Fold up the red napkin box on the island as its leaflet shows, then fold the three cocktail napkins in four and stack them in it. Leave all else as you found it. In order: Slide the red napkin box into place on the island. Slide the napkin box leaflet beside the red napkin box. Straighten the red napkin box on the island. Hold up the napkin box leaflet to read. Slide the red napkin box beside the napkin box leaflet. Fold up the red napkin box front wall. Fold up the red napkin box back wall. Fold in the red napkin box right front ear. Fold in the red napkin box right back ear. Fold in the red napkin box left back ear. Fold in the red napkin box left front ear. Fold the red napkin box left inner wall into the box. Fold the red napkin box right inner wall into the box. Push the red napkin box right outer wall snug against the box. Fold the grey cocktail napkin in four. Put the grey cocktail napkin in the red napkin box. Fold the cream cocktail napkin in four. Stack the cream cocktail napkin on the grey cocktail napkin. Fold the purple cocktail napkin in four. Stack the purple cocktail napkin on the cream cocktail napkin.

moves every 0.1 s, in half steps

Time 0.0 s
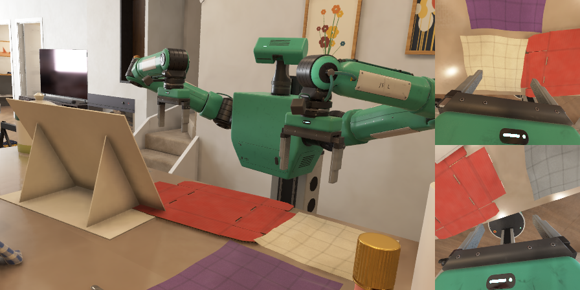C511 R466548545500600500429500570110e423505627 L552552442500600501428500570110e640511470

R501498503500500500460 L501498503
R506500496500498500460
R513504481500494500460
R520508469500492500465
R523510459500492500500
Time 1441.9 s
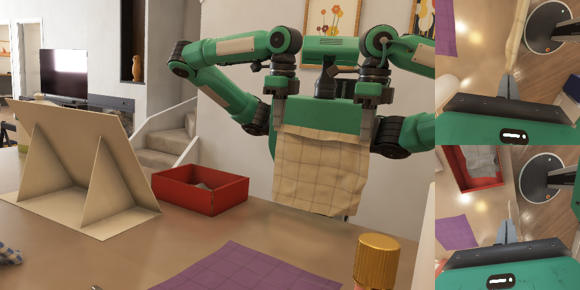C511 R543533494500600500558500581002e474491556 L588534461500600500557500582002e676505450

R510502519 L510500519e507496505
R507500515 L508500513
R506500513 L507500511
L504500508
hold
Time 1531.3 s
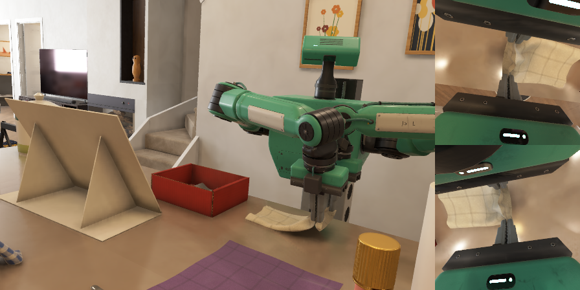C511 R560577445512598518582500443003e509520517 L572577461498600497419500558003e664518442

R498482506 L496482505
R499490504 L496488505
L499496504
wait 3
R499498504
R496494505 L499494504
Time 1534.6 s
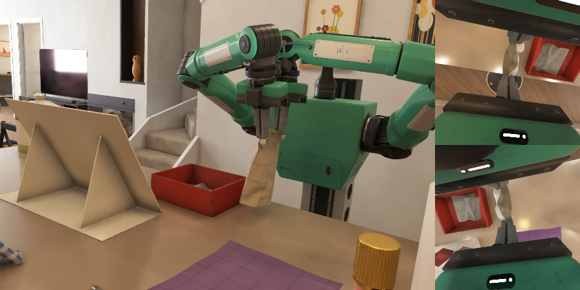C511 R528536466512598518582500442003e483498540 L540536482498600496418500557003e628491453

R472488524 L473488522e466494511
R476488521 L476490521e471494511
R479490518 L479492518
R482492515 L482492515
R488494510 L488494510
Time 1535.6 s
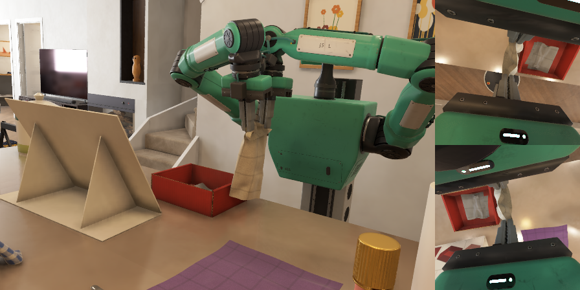C511 R521533471512598518582500442003e478498545 L533534487497600496418500557003e620489456

hold
L504500501
hold
R503500503
hold
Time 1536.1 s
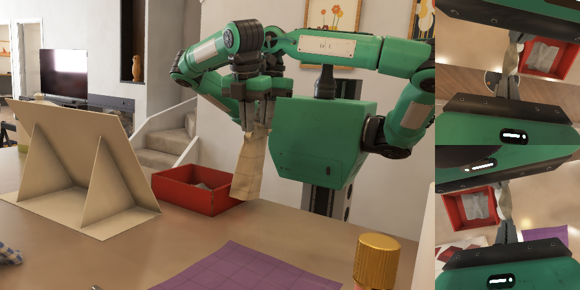C511 R521534471512598518582500442003e478498546 L533534487497600496418500557003e620489456

hold
hold
hold
hold
hold
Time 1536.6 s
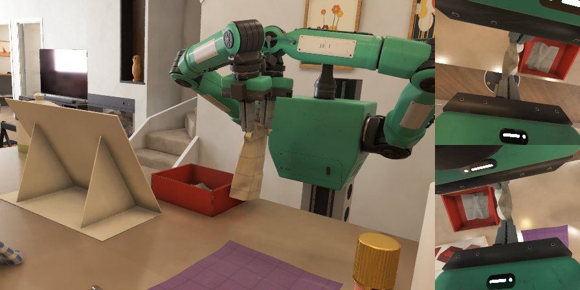C511 R521534472512598518582500442003e478498546 L533534487497600496418500557003e620489456

hold
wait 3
R499498502 L494498506
R497496501 L488498510
R492498504 L483498513
R491500507 L483500513
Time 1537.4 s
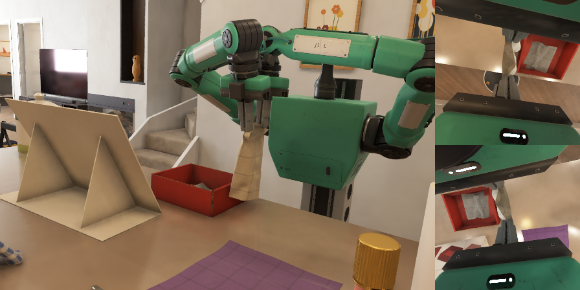C511 R519534472512598518582500442003e478498546 L530534489497600496418500557003e618489457

R492500510 L482500515
R492500510 L482500515
R490500511 L482502515
R486502514 L483502517
R484504515 L483504517
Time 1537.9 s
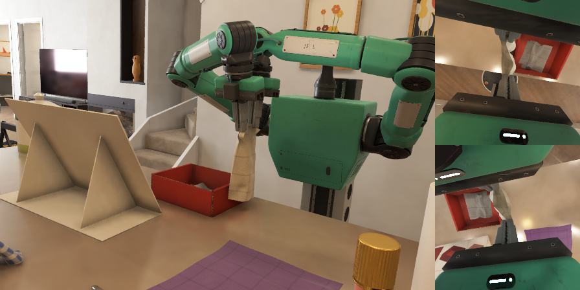C511 R516534474512598518582500442003e475498548 L525535492497600496418500557003e612489459

R484504515 L483504517
R483504517 L481504517e478500509
R483504519 L481504517e477498511
R480504520 L483506519e478502509
R479506518 L484508520e478506509
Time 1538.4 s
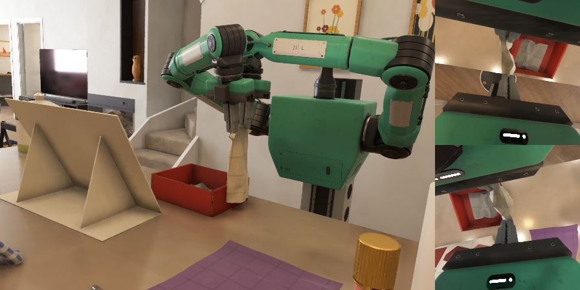C511 R511536479512598518582500442003e470499553 L520537497497600496418500557003e606488462

R481508519 L483506519e478506509
R480508520 L481506517e475506510
R478508520e484502520 L481508517e476506508
R476510521 L481512519e476506508
R478510520 L481512519e475506510
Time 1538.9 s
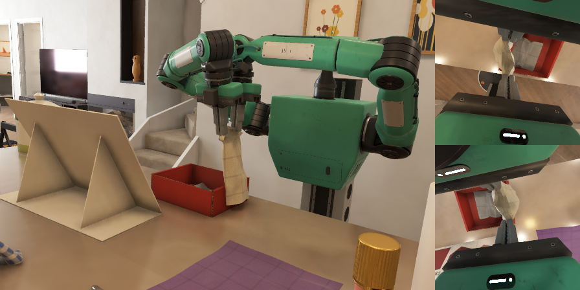C511 R504539484512598518582500442003e465500559 L514539501498600496418500557003e600489465

R478510520 L481512519
R479512518 L481512517
R477512517 L481512517
R477512517 L481512517
R477512517 L481512517
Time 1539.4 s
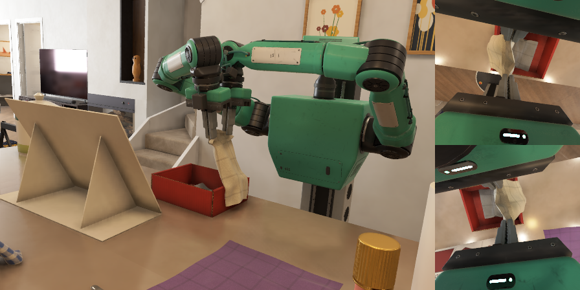C511 R498543488513598518582500442003e461503564 L508543505498600496418500557003e594490468

R479514518 L481514517
R479514518 L482514515
R479514516 L480512514502500501500
R479514516 L482512515
R479512516 L482512515
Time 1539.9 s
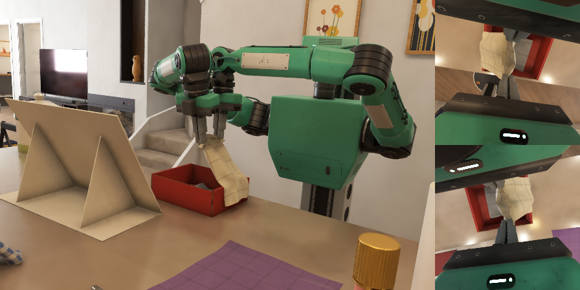C511 R491547492513598518582500442003e457506570 L502547509498600497418500557003e588493471

R479512516 L484514515e480506514
R481512517 L485514514
R482512515 L485512514
R483510513 L483512513
R483512513 L485512514
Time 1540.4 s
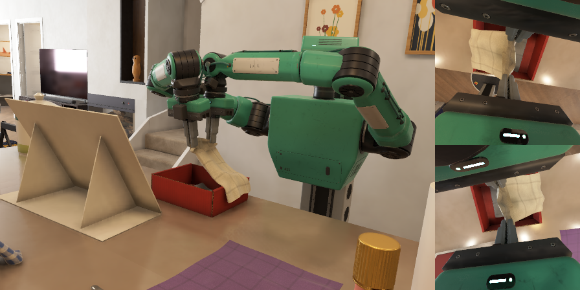C511 R486550496513598518582500442003e454509574 L497551513498600497418500557003e583495474

R484512515 L485510514
R484510515 L487510512
R487508512 L488510510
R488508510 L488508510
R488508510 L490506509
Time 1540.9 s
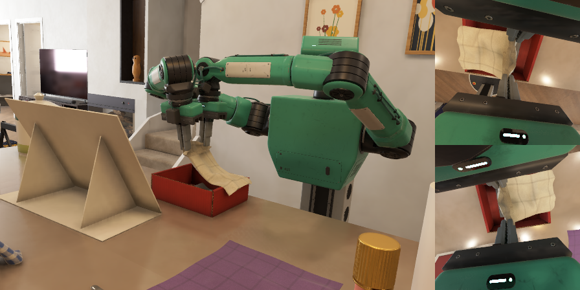C511 R481554499513598518582500442003e451511578 L493554516498600497418500557003e578497477

R488508510 L490508509
R490506509 L490506509
R492504510 L493506508
R493504508 L495504509
R494504506 L495504507
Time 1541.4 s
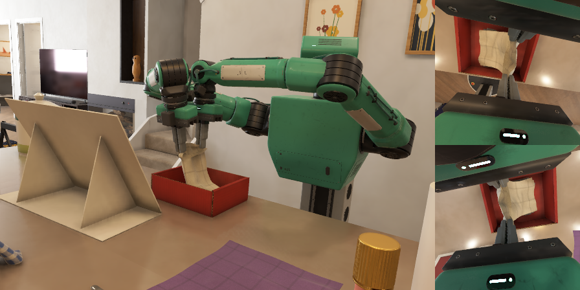C511 R478556502513598518582500442003e450513581 L490556518498600497418500557003e575498479

hold
hold
R504498501 L504498501
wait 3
R504496499
R505496498 L504498499
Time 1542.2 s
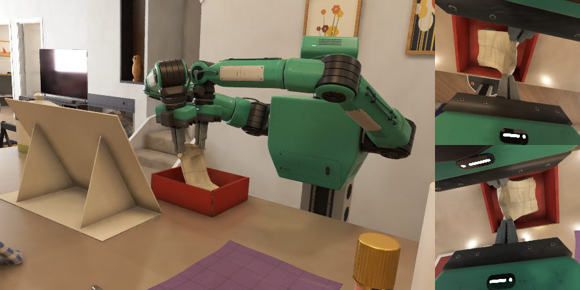C511 R477556502513598518582500442003e450513582 L489556518498600497418500557003e575499480

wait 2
R504498501
hold
R503500503
R501502504 L500502500
R498506506498498499500 L499506502498502499500
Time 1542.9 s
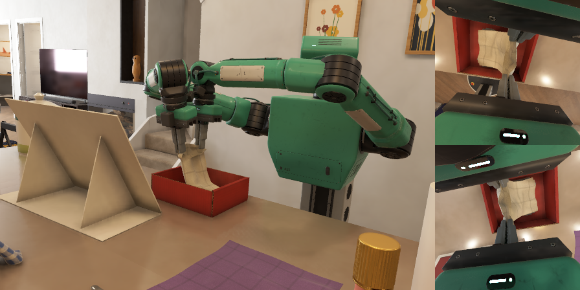C511 R477556502512598518582500442003e449513582 L489557518498600497418500557003e574499480

R498510506e498500506 L499510504e494502506
R498510506e499500504 L499510504
R498510506 L499510504
R498512506 L498512506
R498514506 L498514506
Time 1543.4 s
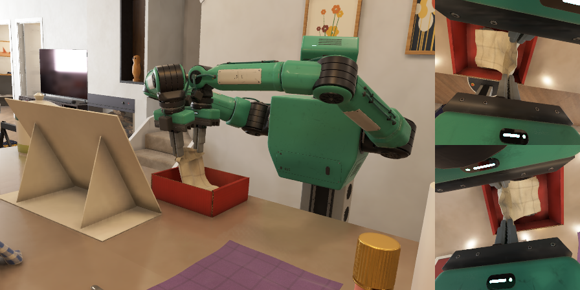C511 R476560503513598517582499443003e449514584 L488560519498600496419501558003e573500481

R498514506 L498516506
R498516506 L498516506
R501516504 L501516504
R503518503 L503518503
R506518502 L506518500
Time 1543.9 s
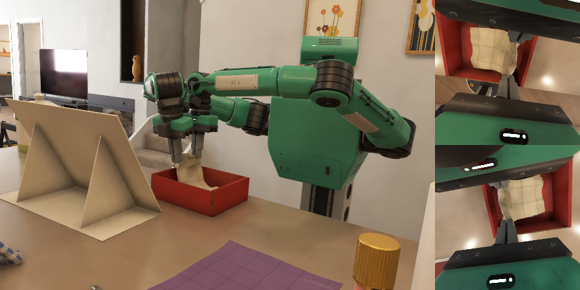C511 R475564505513598517582499443003e448516585 L487565520498600496419501558003e571502481

R509518499 L509518499
R512518496 L512516496
R515516495 L515516495
R517512493 L518512492
R518508492 L520510492e511500487
